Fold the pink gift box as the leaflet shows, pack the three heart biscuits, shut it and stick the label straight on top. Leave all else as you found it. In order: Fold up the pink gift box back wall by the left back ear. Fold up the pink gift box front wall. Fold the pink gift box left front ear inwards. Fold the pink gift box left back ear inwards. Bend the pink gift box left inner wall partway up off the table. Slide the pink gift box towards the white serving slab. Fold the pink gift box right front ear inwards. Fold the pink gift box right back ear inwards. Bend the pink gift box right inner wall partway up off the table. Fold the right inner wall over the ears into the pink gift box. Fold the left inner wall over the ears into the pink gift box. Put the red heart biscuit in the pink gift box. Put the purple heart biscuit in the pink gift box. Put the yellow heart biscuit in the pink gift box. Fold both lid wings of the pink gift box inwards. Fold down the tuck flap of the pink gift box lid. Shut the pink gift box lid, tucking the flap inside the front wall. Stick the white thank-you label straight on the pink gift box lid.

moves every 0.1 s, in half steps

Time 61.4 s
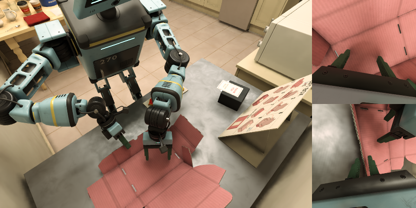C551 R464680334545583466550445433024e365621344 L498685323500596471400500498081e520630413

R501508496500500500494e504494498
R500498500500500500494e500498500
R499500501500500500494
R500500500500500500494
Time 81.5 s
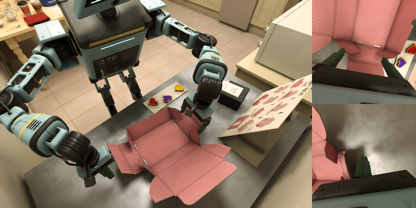C551 R452673301532594491419522445000e368620343 L535670359483598501445490583110e554623434

L489508517
L486506520
L486506520
L486508520500500500500
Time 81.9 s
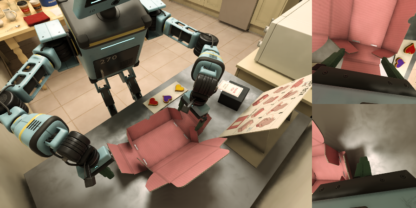C551 R452673301532594491419522445000e368620343 L532670363484599500445491583110e556625437

L486510520499500499500
L489512517496500496500
L492516514491500495496
L493514507
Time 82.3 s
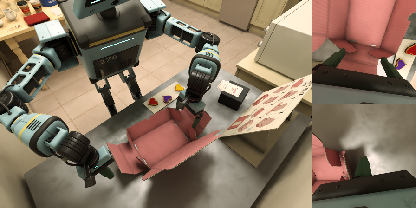C551 R452673301532594491419522445000e368620343 L530672366487599494444498583106e559626441

L494512500501500501496
L493514496
L493514493504502501496
L494518492
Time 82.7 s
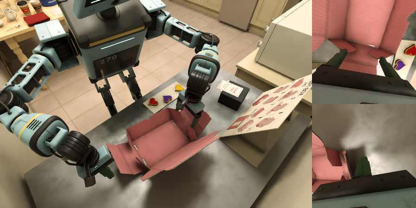C551 R452673301532594491419522445000e368620343 L529672365486599496445496583097e559626441

L496520493501502501496
R504500498 L496522493
R508500500 L494524492503502500496
R520504508e510496498 L493528490503502500500
